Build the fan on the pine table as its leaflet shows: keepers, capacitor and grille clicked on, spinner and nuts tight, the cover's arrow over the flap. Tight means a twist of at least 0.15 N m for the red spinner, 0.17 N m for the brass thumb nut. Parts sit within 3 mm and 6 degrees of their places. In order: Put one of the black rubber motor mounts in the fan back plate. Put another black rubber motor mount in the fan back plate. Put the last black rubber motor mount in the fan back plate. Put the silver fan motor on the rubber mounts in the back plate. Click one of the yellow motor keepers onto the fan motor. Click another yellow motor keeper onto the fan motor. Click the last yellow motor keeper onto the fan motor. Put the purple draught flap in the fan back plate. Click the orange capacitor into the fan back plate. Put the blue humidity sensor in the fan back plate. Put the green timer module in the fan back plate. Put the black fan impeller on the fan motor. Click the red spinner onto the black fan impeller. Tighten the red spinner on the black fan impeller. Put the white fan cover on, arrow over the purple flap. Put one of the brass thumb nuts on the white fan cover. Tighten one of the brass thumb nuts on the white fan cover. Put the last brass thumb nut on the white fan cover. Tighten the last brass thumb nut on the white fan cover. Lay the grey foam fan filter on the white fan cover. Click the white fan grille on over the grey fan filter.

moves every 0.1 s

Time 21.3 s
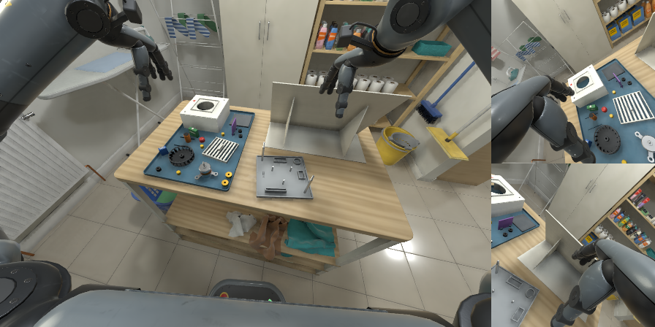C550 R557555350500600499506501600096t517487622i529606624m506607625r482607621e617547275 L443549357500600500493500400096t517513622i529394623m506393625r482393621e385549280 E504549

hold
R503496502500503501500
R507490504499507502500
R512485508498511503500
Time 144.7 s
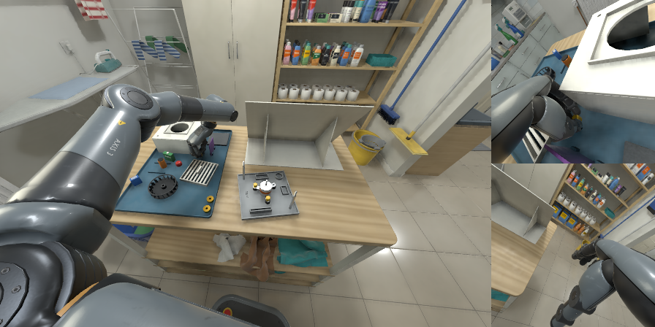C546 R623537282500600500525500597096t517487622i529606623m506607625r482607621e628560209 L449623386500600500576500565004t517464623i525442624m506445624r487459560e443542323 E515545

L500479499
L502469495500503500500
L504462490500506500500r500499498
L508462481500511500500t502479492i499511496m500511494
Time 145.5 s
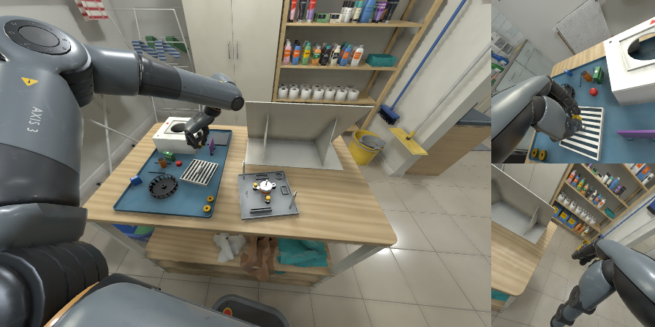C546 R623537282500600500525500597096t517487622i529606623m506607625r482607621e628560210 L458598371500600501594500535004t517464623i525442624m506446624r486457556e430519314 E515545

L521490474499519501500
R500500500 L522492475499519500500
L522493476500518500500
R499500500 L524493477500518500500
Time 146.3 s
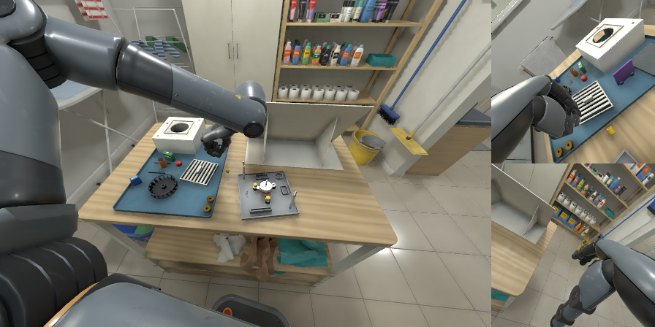C546 R623537282500600500525500597096t517487622i529606623m506607625r482607621e628560209 L480593351500600501597500478000t518455620i524446623m506453621r486457556e429509309 E515545

L529499484500519500500t499505504i500500502m500496504r501503511
L529499485500519500500t499504504
L531500486499519500500t499502503i500502501m500496503
L526501490499515500500t500497499i500504499m500500499
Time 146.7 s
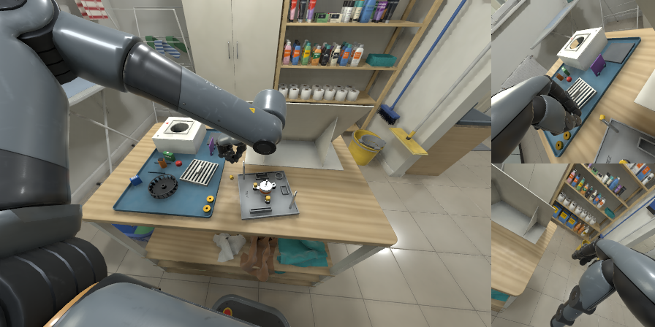C546 R623537282500600500525500597096t517487622i529606623m506607625r482607621e628560209 L493592345499600500587501451000t518457624i524445625m506450624r487460567e435508309 E515545

L513501495500508499500t500495498i500505498m500501499r500500497
Lt499498499i500503499m500500499r500500497
R498499500 Li500503499r500500497
Lr500500498
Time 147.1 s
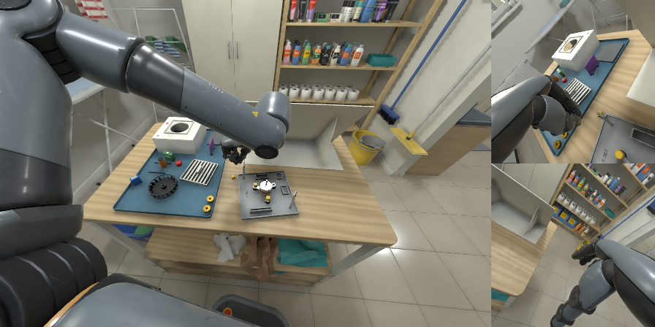C546 R623537282500600500525500597096t517487622i529606623m506607625r482607621e628560209 L495593344500600500585500448000t517457623i524445625m506450623r487460564e436508310 E515545

R500500500 Lt500498499r500499498
Lm500501500r500499498
hold
hold
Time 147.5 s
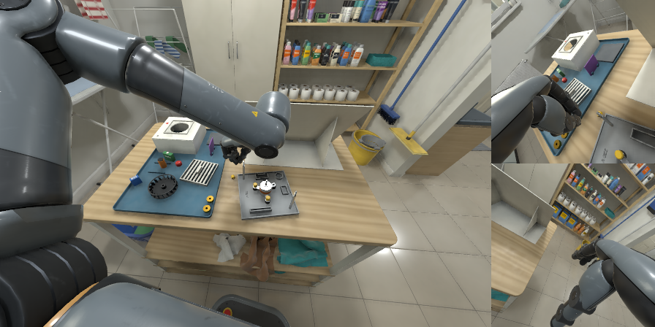C546 R623537282500600500525500597096t517487622i529606623m506607625r482607621e628560209 L495593344500600500585500448000t518457623i524446625m506451623r487459561e435508310 E515545

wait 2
Lt499501501i500498501m500501499
Lt499516503i502482503m500508489
Lt499530504i503470503m500511471r500501502
Lt499548500i504458499m500507462r500501504
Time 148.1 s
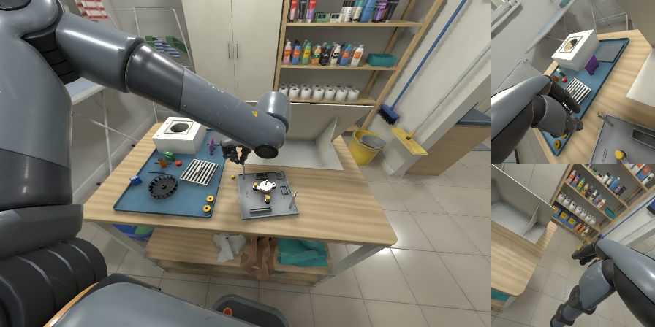C546 R623537282500600500525500597096t517487622i529606623m506607625r482607621e628560209 L495593344500600500585500448009t517470626i526430628m506459611r487459562e436508310 E515545

Lt501537498i503468497m500498465r500501505
Lt500527495i502478495m500495480
Lt500514496
Lm500499497
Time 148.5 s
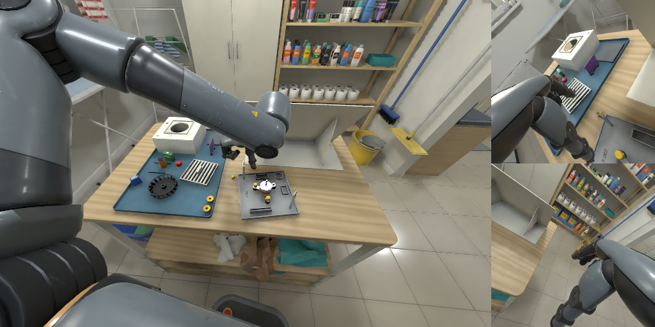C546 R623537282500600500525500597096t517487622i529606623m506607625r482607621e628560209 L495593344500600500585500448065t517509623i529398625m506457576r487460566e436508310 E515545

hold
hold
hold
L498501502501503498500t500493502i500499500
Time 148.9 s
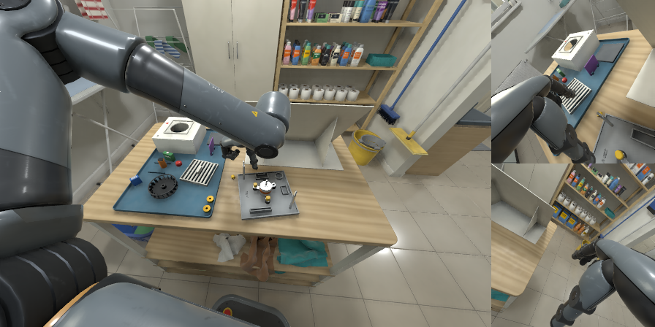C546 R623537282500600500525500597096t517487622i529606623m506607625r482607621e628560209 L495593344501600500585500447069t517513622i529399625m506457575r487460567e435508310 E515545

L495502505502507496500t500486502i499505500
L491503508504510495500t500482502i499510500
L490503510505512493500i499511500
L490503510505514492500t500489500i499510500
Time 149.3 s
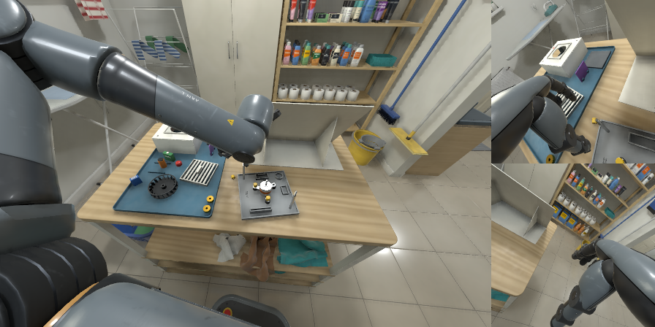C546 R623537282500600500525500597096t517487622i529606623m506607625r482607621e628560209 L492594348510599505575496434046t517495624i528409625m506457575r487460567e426510307 E515545

L489505511505515492500t500488500i499510500
L490512511505514492500t500487500i499510500
L491520510505513493500t500489500i499510500
L493531506504509495500t500492500i499511500e487515500
